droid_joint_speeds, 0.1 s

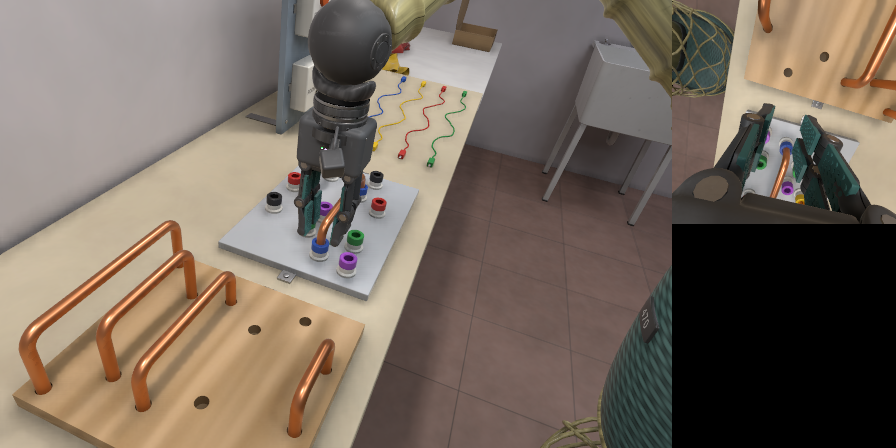R joints 128 20 62 113 120 67 -18, 606 58 133, 1 -1 -100, 100 8 0, 33. Torso joints 564. Camera 415 516 479, 29 -76 -58, -89 -43 12

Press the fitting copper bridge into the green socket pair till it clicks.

[-0.01, -0.45, 0.18, -0.09, 0.11, -0.09, 0.35, 0.70, 0.000]
